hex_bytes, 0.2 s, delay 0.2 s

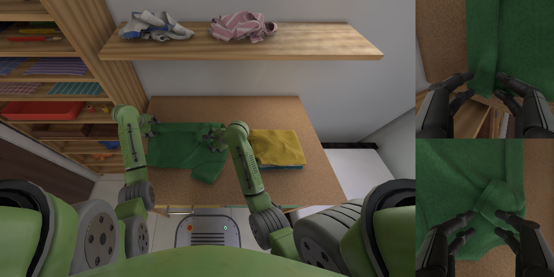R 28 658 404, -29 87 41, 0 -43 91, 37, tips 19 -27 147, 18 26 147, -18 26 147, -18 -26 147. L -302 661 491, 4 90 43, 1 43 -90, 38, tips 18 27 147, 18 -27 147, -18 -27 147, -18 27 147. Base. Head 0 57. Camera 1502, 0 84 54, 100 0 0

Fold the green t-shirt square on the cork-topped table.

8058516FC8587E5813AE58008008008008008008008008008008008008897C87107AE80B815AD2800800800800800800800800800800800800800800800800800
